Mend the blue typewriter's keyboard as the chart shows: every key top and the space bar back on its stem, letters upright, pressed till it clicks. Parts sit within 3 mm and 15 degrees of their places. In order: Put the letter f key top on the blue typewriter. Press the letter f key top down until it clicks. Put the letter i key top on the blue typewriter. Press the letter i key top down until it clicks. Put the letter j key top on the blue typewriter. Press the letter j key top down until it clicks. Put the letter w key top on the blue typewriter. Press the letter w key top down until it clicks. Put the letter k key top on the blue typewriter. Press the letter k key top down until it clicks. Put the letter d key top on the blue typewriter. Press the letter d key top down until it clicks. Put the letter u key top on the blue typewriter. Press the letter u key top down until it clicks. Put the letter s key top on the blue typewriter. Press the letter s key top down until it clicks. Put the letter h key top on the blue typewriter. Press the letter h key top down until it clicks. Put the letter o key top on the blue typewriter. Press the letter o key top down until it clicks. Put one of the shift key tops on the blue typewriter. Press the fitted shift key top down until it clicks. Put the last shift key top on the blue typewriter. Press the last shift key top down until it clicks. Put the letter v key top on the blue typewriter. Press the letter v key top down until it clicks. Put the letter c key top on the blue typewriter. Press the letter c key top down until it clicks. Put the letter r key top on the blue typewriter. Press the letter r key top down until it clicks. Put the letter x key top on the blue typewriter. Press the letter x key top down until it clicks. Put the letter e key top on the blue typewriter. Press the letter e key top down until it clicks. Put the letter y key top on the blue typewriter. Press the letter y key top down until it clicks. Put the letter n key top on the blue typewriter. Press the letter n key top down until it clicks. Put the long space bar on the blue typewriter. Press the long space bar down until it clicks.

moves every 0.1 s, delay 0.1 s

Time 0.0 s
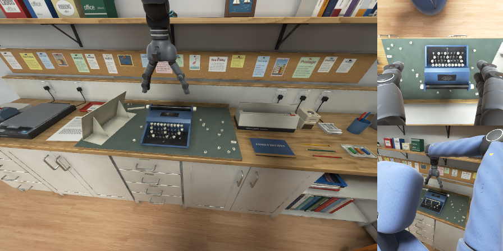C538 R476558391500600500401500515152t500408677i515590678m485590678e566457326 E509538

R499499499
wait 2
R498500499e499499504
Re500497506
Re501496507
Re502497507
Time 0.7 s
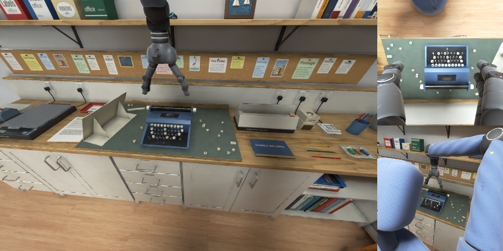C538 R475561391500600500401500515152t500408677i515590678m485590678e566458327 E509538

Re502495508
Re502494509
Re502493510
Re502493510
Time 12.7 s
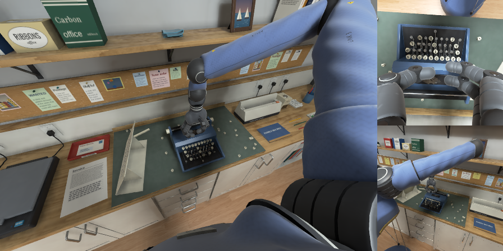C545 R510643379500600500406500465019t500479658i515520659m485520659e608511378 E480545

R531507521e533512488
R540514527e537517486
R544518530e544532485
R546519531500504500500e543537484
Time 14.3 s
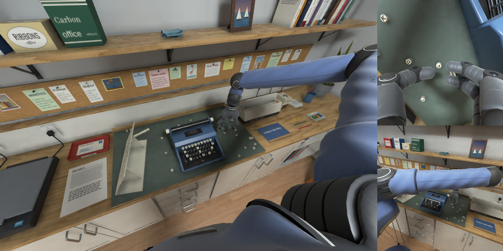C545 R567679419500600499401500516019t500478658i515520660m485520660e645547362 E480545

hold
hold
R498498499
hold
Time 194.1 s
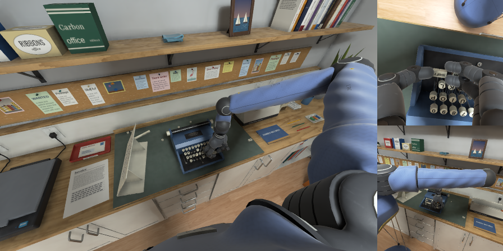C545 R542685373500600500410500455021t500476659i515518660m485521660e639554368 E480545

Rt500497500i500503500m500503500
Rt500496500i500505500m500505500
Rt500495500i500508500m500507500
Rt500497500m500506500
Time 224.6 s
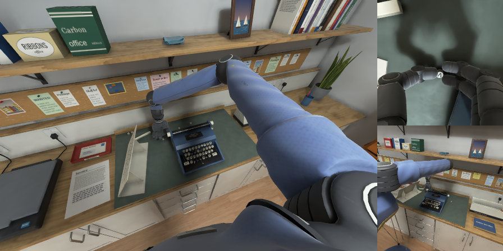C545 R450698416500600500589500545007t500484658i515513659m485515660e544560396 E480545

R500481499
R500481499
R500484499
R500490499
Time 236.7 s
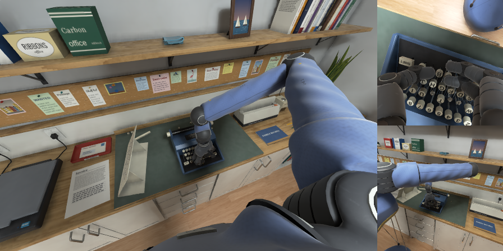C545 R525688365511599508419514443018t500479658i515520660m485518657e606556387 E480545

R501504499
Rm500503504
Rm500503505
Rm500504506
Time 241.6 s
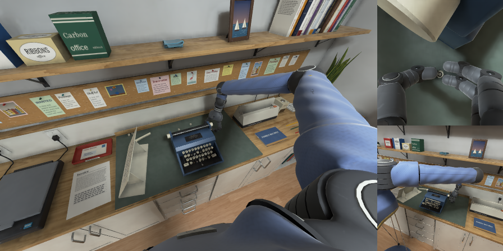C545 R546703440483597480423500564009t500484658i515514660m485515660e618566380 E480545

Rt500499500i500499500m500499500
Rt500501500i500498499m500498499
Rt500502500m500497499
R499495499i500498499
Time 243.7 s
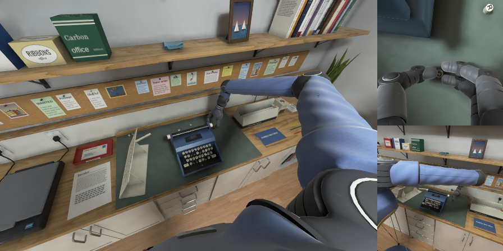C545 R546703450476597490463501593007t500483659i515512660m485514661e622571377 E480545

R499502499501501500500
hold
hold
hold
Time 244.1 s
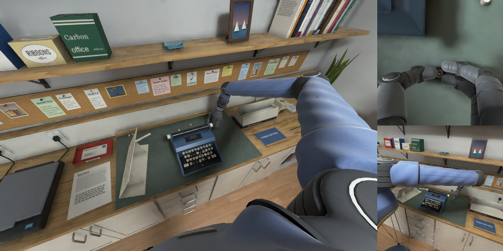C545 R546704450476597491465500594007t500483659i515512660m485514661e623571377 E480545

Rt500501500m500499500
Rt500499500i500501500m500501500
Rt500497500i500503500m500502500
Rt500496500i500504500m500504500
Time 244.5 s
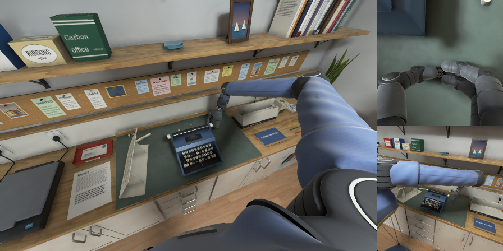C545 R546704450476597491465500594008t500483659i515512660m485514661e623571377 E480545

Rt500495500i500507500m500506500
hold
hold
Rt500500499i500502500
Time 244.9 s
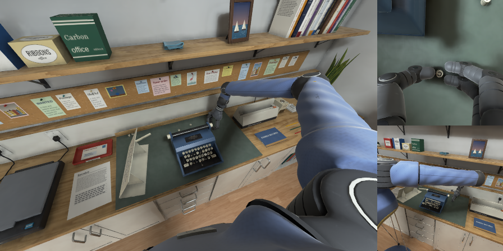C545 R546704450476597491465500594019t500478659i515519660m485520661e623571377 E480545

hold
R500499499500500499500m500500499
R499500498503498493500
R498502498505496487500
R497501498507495483500
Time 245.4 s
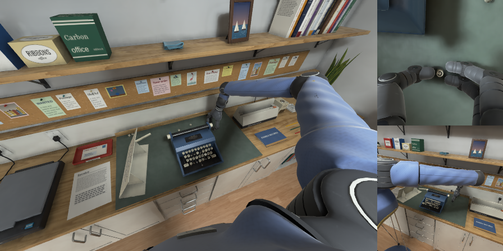C545 R546705450484599494463500593019t500478658i515520660m485520660e620570379 E480545

R498500498507495483500
R498498498504497489500
hold
R501498499
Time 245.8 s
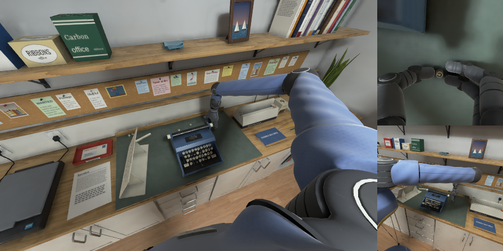C545 R547705450500600500459500591019t500478658i515520660m485520660e615568382 E480545

hold
Rt500504500i500496500m500496500
Rt500505500i500495500m500495500
hold
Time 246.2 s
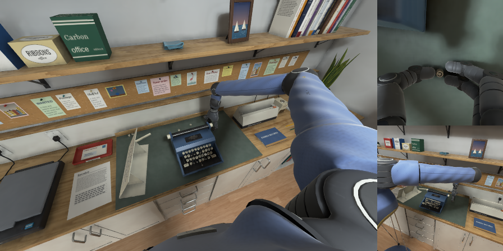C545 R547705450500600500459500591014t500481658i515517660m485518660e614568382 E480545

Rt500503500i500496500m500496500
Rt500499500i500499500m500499500
Rt500501499i500498499m500498499
Rt500499500i500500501m500499500
Rt500501500i500499500
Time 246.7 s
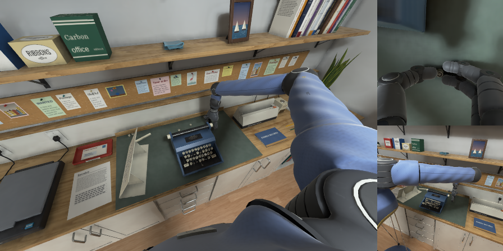C545 R547705450500600500459500591009t500483658i515514659m485514659e614568382 E480545

Rt500502499i500498499m500498499
Rt500503499m500498499
Ri500498499
R500495499m500497499
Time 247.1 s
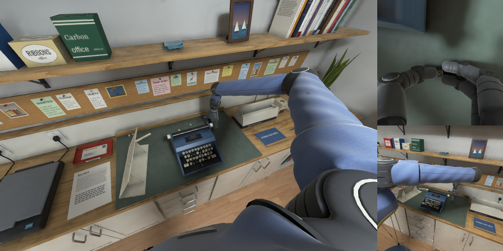C545 R547705450500600500459500591008t500483658i515512659m485514660e614568382 E480545

R500491499
R499485499i500499500
R499481498
R499481498m500496498e501491500
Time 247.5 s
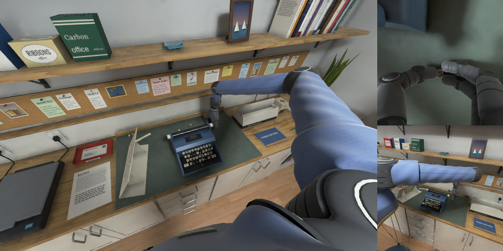C545 R547701450500600500459500591007t500484658i515511659m485515660e616566381 E480545

R500484498
R500489499
hold
R499498499
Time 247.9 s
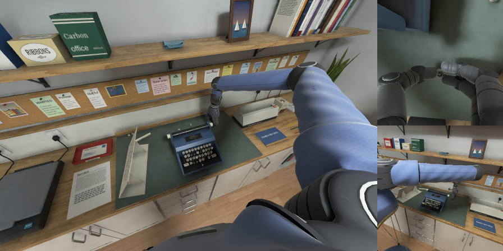C545 R547695450500600500459500591006t500484658i515511659m485514660e617563381 E480545

hold
R500497497
R506489490
R512479480
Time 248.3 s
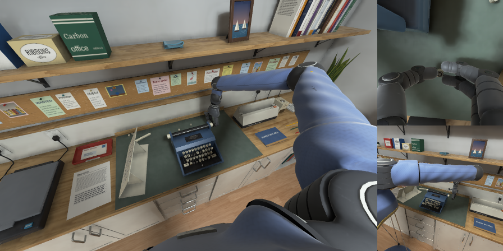C545 R547695450500600500459500591006t500484658i515511659m485514660e617563381 E480545

R518469468
R519463458
R515460453e537484476
R509461452
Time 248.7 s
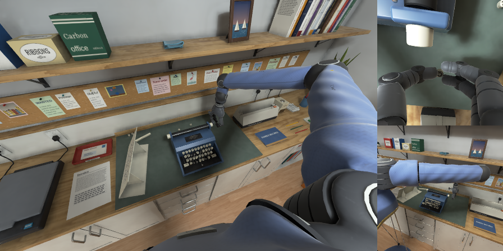C545 R554682436500600501459499591006t500484658i515511659m485514660e634556371 E480545

R502467453
R496477455499499499500e518493486
R489491451499491499500e511497491
R482503446499481500500e505501496
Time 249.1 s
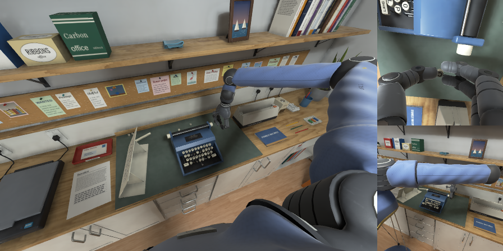C545 R555670420500600501458499591006t500484658i515511659m485514660e642552365 E480545

R475510443498468500500
R469511444499458500500
R465513446499452500500e484507513
R462511449499451500500e478505517
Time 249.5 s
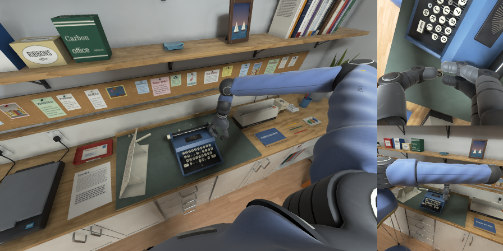C545 R544676394500600501419500559006t500484658i515511659m485514660e640555367 E480545

R459511451499451500500e471505522
R457512452499451500500e466508524
R458512456499452500500e461509525
R458513460500455500500e458510525
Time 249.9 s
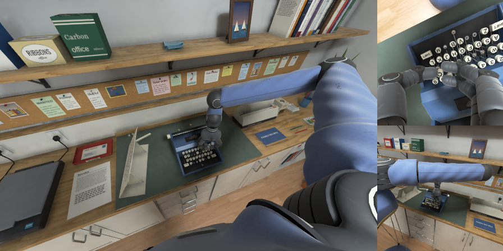C545 R528681374501600500400501491006t500484658i515511659m485514660e624557378 E480545

R466517468500464501500e464513520
R475521476499474501500
R488521487499487500500
R495515495500495500500
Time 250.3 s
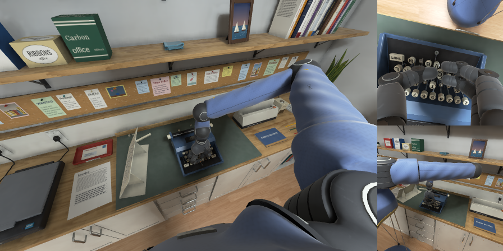C545 R516689363501600500416501446006t500484658i515511659m485514660e611563385 E480545

R499509498
R499502499
hold
hold
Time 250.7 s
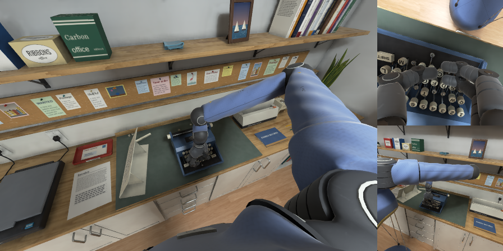C545 R515693362501600500417501444006t500484658i515511659m485514660e610565385 E480545

R500500499
R500502498
R500502498
hold
hold
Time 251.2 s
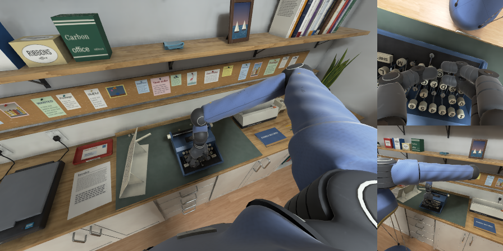C545 R515694362501600500417501444006t500484658i515511659m485514660e610566385 E480545

hold
Rt500501500m500498499
Rt500499500m500499500
Rt500498500i500502500m500502500
Rt500497500i500503500m500503500
Rt500495500i500508500m500506500
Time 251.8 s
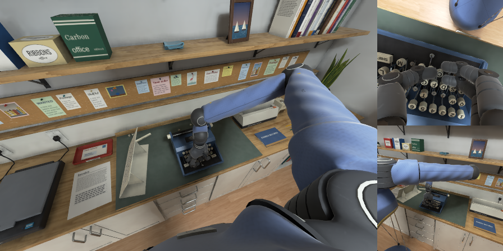C545 R515694362501600500417501444008t500483658i515511659m485515660e610566385 E480545

Ri500507501
Ri500506501
hold
R502496499502500498500
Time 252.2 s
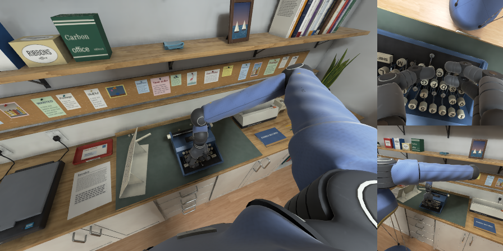C545 R515694362501600500417501444018t500479658i515518659m485520660e610566385 E480545

R508492500504500494500e485488508
R511492501506500491500e475480512
R510495502505500492500e476481510
R506499501503500495500e484488506
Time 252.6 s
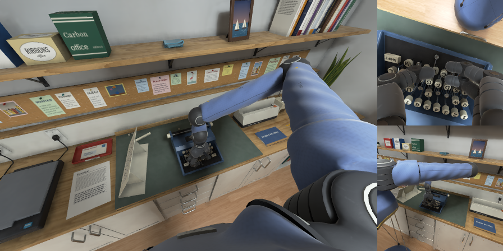C545 R518691363508599506417510445019t500478658i515519659m485520660e601558388 E480545

R504509498
R501508499
R500506499
hold
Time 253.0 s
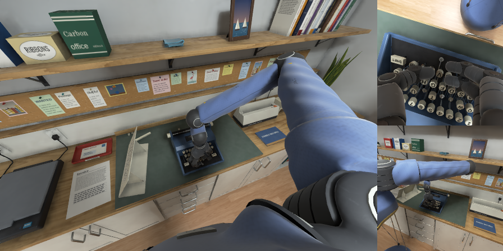C545 R520691363511599508418513445019t500478658i515519659m485519658e599557390 E480545

Rm500501503
R501504500m500502504
Rm500503505
Rm500503506
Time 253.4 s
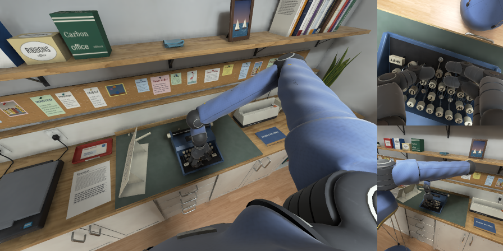C545 R520692364510599508418513445019t500478658i515519659m485519657e600557390 E480545

R501500500
R501494500m500503507
R500489500499500501500m500503506
R500485499496500506500
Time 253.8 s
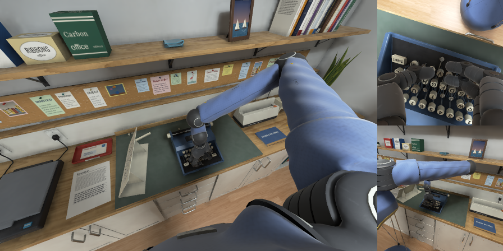C545 R520689364510599507418512445020t500478658i515519659m485522663e602556389 E480545

R507483504494500508500m500500499
R518484513495500507500m500498497
R529485524497500505500m500498496e557491469
R540486534e555490467
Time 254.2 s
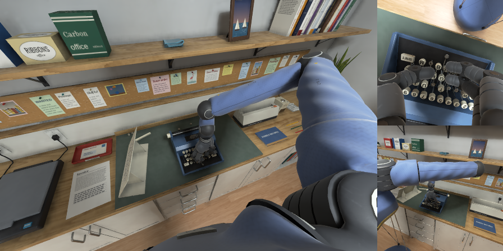C545 R527683369501600500417501444020t500478658i515519659m485520661e623553379 E480545

R545487540e551491466
R547488543e545493467
R546491544e538497470
R545489547e531497474
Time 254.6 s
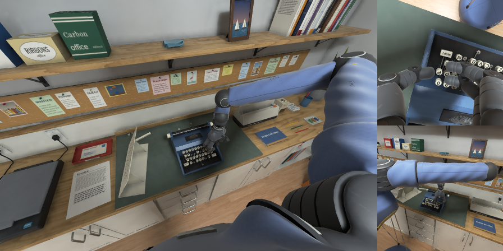C545 R546678387499600499417499444019t500478658i515519659m485520660e641549365 E480545

R543492548e523498480
R541494550e516499486
R537495552501499499500e508499493
R532496556501495499500e500498500
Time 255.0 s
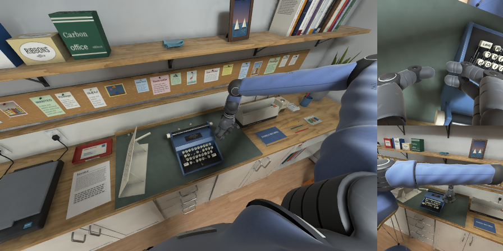C545 R563678409499600499417499444019t500478658i515519659m485520660e648550359 E480545

R522497559501492499500e489498510
R510495563501491499500e478497520
R492494561501490499500e465494530
R473496555501490499500e454496536
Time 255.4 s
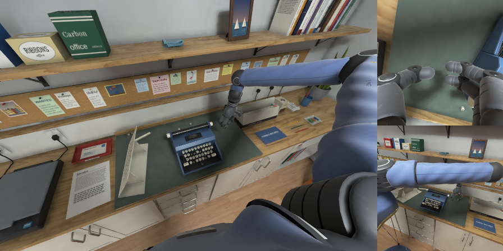C545 R568676434500600499425499434019t500478658i515519659m485520660e640547366 E480545

R456496545502490499500e449498537
R446495535502491499500e448499534
R445497523502491500500e451500529
R451500515501492500500e457503524
